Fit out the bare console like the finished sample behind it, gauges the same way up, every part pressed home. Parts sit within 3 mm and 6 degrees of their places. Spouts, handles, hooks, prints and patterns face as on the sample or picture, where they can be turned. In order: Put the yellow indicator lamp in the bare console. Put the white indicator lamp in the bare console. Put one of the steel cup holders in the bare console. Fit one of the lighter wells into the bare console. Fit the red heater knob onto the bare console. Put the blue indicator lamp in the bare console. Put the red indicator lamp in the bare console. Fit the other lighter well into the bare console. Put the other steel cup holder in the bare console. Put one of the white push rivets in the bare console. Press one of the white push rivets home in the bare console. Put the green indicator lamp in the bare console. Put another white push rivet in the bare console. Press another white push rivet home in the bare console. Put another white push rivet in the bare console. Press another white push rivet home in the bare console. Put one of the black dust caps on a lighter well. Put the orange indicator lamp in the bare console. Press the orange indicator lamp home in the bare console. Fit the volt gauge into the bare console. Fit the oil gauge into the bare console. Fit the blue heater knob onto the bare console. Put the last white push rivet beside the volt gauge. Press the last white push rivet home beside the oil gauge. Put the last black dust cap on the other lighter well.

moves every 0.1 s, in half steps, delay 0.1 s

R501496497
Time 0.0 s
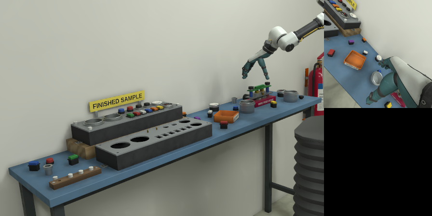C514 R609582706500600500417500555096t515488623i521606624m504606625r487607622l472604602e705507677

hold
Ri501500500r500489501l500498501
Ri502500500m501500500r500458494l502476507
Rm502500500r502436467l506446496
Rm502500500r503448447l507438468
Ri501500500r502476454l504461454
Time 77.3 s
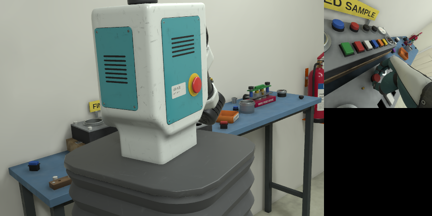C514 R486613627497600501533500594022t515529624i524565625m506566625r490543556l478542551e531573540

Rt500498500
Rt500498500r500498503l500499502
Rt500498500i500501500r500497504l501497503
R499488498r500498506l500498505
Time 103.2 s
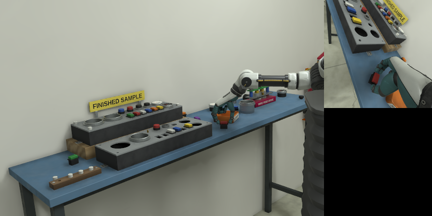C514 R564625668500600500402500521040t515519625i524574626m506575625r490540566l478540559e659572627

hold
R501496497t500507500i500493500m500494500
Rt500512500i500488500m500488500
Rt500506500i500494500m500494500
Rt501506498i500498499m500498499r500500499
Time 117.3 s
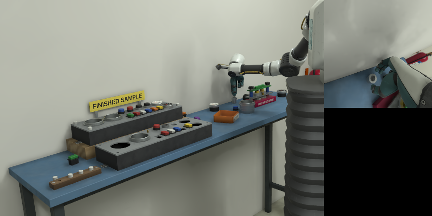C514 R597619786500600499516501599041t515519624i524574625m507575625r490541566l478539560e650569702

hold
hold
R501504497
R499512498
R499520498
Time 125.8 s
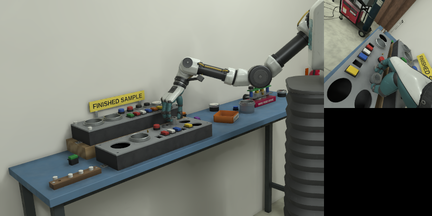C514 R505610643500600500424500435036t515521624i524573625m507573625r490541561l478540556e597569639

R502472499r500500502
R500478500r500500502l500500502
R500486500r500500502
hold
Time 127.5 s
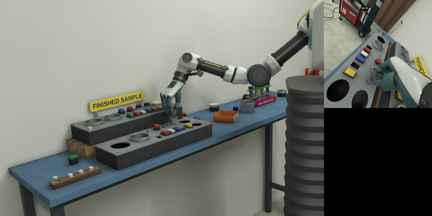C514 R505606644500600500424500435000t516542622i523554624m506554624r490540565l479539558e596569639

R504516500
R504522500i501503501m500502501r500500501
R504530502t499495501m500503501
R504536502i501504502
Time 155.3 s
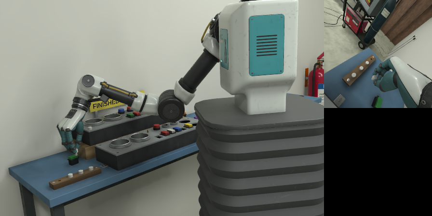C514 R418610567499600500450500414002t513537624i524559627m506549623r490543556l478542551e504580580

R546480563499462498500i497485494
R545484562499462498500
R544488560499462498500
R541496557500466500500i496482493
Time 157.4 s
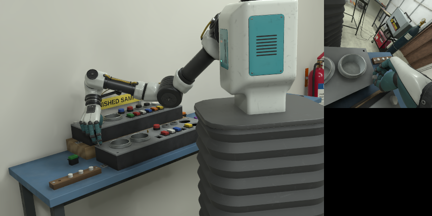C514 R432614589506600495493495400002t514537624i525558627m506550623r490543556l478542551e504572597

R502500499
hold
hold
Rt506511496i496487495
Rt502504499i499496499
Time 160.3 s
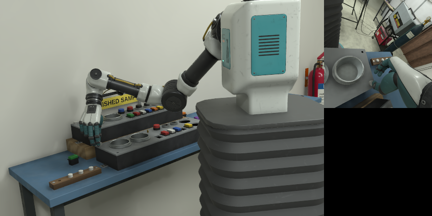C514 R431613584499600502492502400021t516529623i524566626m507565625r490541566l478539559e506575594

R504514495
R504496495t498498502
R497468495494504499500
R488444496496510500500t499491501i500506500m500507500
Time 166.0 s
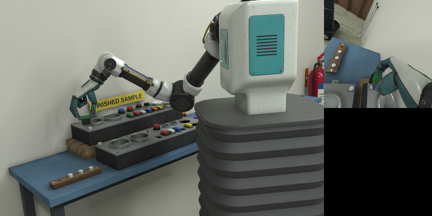C514 R422590596500600500402500479027t515527624i524569625m506570625r490542556l478542551e518578603

R532496524500536500500
R533496526502536499500
R532498524502534499500
R525496520500528500500
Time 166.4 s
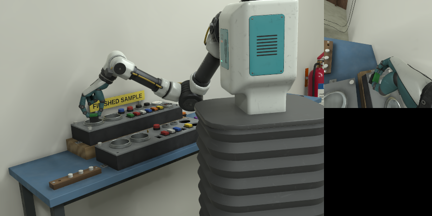C514 R430590602500600500400500507027t515527624i524569625m506570625r490542556l478542551e526579607

R518496512500520500500
R510498505499512498500
hold
R501496497502500499500
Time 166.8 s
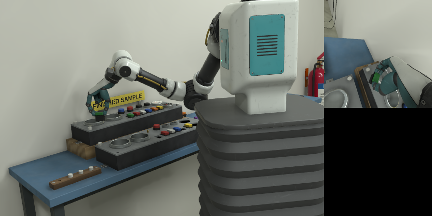C514 R433590605500600499402500520027t515527624i524569625m506570625r490542556l478542551e528579609

hold
hold
B500501499
B498506493
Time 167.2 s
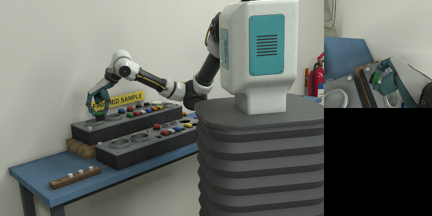C514 R433590605500600500402500520027t515527624i524569625m506570625r490542556l478542551e527579608

B496517481
R503494493 B493529468
R506490487501500502500 B491539456
B490546448
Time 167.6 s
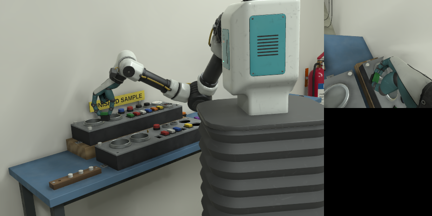C514 R442590606500600500404500527027t515527624i524569625m506570625r490542556l478542551e539579599

B490550444
B489551443
B490547447
B491542453
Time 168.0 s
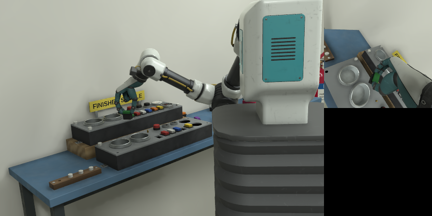C514 R466589602500600500410500543027t515527624i524569625m506570625r490542556l478542551e560579580

R496502505 B493533462
B495523473
B498511486
hold
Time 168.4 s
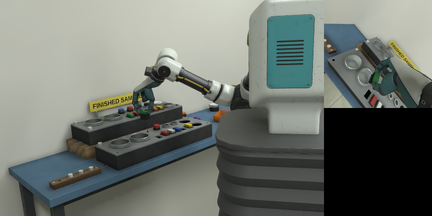C514 R479590598500600500415500552027t515527624i524569625m506570625r490542556l478542551e569578570

hold
hold
hold
hold
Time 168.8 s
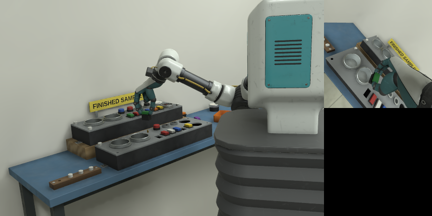C514 R479591601500600500415500553027t515527624i524569625m506570625r490542556l478542551e569579570

hold
hold
hold
R509510503500508500500
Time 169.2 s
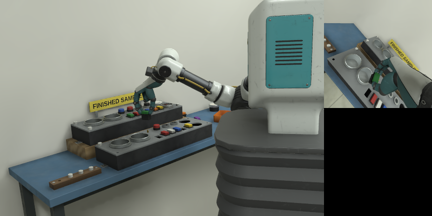C514 R479590599500600500415500552027t515527624i524569625m506570625r490542556l478542551e569579570

R520522506500518500500
R532536508500528500500
R535546510500534500500
R535554510500534500500
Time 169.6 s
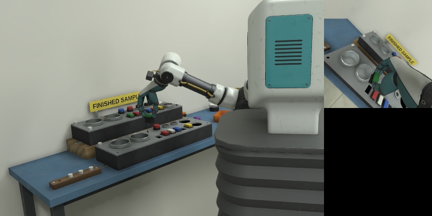C514 R484597601500600500424500565027t515527624i524569625m506570625r490542556l478542551e575581567

R530554509500528500500
R520542506502518499500
R508528502
R502512499
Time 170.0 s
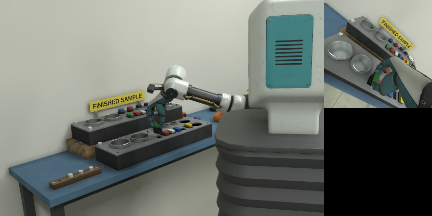C514 R489607603500600500437500578027t515527624i524569625m506570625r490542556l478542551e579584563

hold
R498496497500500500500
hold
R501498497
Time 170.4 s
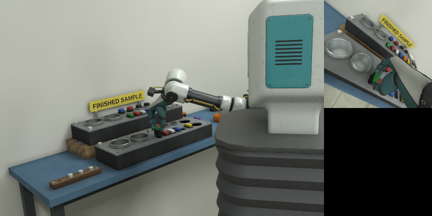C514 R489608603500600500437500578027t515527624i524569625m506570625r490542556l478542551e578585563

R499502498502498499500
R499506498504494495500
R499514498
R499518498
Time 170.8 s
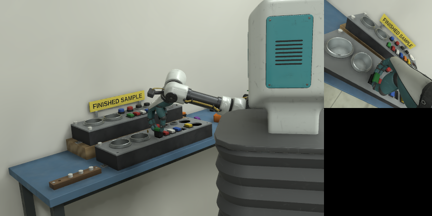C514 R489610604502600502435500576027t515527624i524569625m506570625r490542556l478542551e578586561

R501520497
R501518497
hold
R501500497
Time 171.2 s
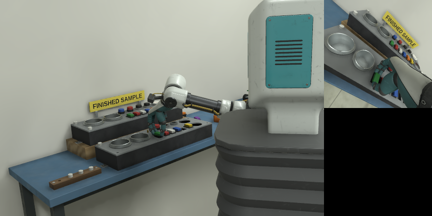C514 R489614604502600502435500576027t515527624i524569625m506570625r490542556l478542551e578587560

hold
hold
R501504497499500503500t502529489i498483496m500484494r499501500l501500501
R502510496496500505500t504539482i497478493m499479491
R505516497t505540481i497478493
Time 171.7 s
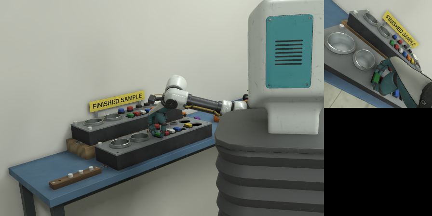C514 R489615604500600501435499576026t515528623i524568625m507570625r490543556l478542551e580586560

R505522497t505541480i497477492m499477490
R505528497
R505530497t506541480m499478492
R505532497
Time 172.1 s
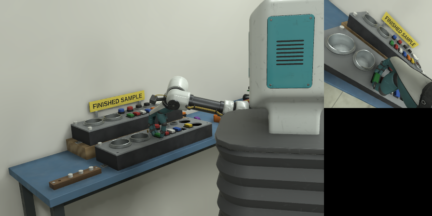C514 R489615604498600502435497576026t515528624i523568625m506570624r490543556l478542551e580586560

hold
R505532497
hold
R505530497
R505522497
R503512498
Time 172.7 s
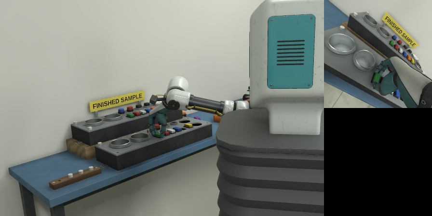C514 R489615603498600502435497576026t514528624i523568625m506570624r490543556l478542551e580586560

R503504498
R502498499t504533487i499483495m500483494
R502496499498500497500t501512497i500494499m500494498
Rt500499500i500501500m500501500
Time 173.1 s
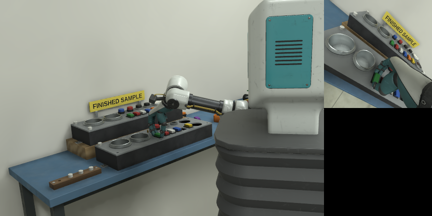C514 R489615604499600500435499576027t515527624i523568625m506569625r490543556l478542551e580586561

Rt500497500i499503500m499503500
Rt500496500i499505500m499505500
R501496497
Rm500502500
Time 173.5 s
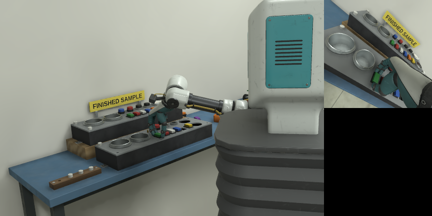C514 R489615604500600500435500576035t514523624i523573625m505574625r490543556l478542551e580586561

Rt500497500i501499500m501498500r500499502l500498502
Ri501499500m501498500r500498506l500499503
Rr500499505l501498505
R499496498r500499503l500499503
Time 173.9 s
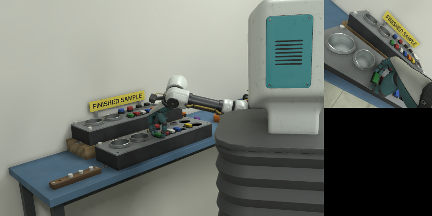C514 R489614604500600500435500576037t514521624i523573625m506572625r490541561l478540554e580586561

Rr500500502
R499498498r500500502l500500502
Rr500500502
Rr500500502
R499488498m500501501r500500502l500500502
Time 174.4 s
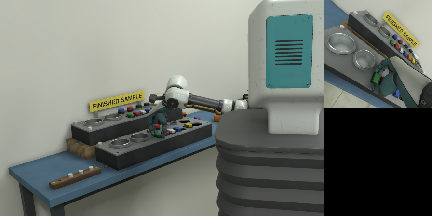C514 R489615604500600500435500576037t514521624i523573625m506572625r490541564l478540557e580586561

R499476498
R496462493500498500500l501500501
R488452489500496500500r500499501
R469458475500490500500t501504501i500495500m500494500l501499501
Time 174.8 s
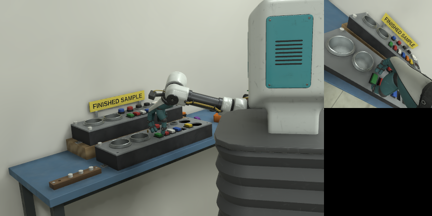C514 R488609603500600500434500575037t514521624i523573625m506573626r490541565l478540559e578584563

R445472455500482500500
R428488440500476500500t501504500i500495500m500494499
R420496435500474500500t500501500i500499500m500499500
R420502435500474500500t500509498i500496499m500496498r500500499l500500499
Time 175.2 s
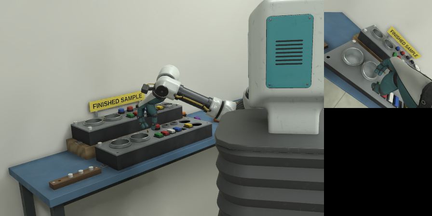C514 R476604593500600500424500565028t515525625i523568625m506567625r490540566l479539560e560590550

R420506435500474500500t500503500i500498500m500499500r500501500
R422508434500472500500t501509498i500495499m500496499r500500499
R423506436501474502500t500498501i500501501m500501501r500500501
R422506434501474502500i500501500l500500501
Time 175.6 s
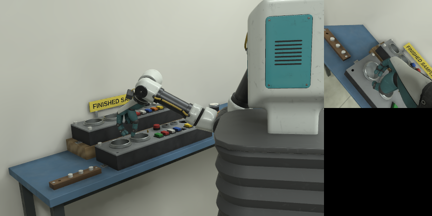C514 R458606579501600500412501548018t515531623i523564625m506565625r490540566l479539559e544589536

R422506434501472502500
R422508434501472502500t500499500
R423510436500474500500
R425514436500476500500
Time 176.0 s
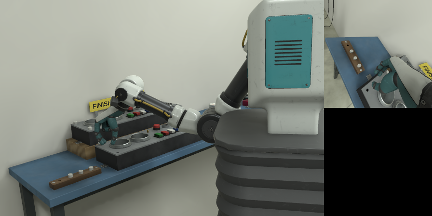C514 R440609564500600500404500528023t515528624i523566625m506566625r490540567l478539560e530583526

R427518438499476503500
R436526446499478503500
R451532458500482500500
R470532472500490500500
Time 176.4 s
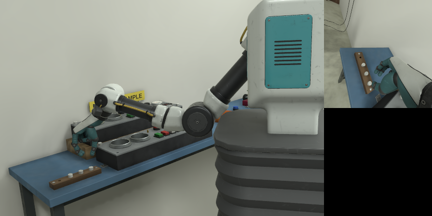C514 R425614552501600500401501511023t515528624i523566625m506566625r490540567l478539560e521576522

R489524486501496502500
R498514494
hold
hold
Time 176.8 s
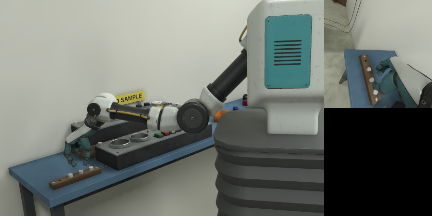C514 R422619550500600500400500507023t515528624i523566625m506566625r490540567l478539560e520576521

hold
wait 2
R504496500
hold
hold
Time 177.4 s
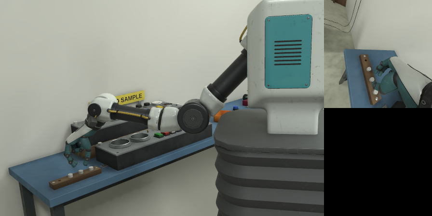C514 R422619550500600500400500508023t515528624i523566625m506566625r490540567l478539560e520576521

hold
R501504497
R502512496
R502520496
R502522499
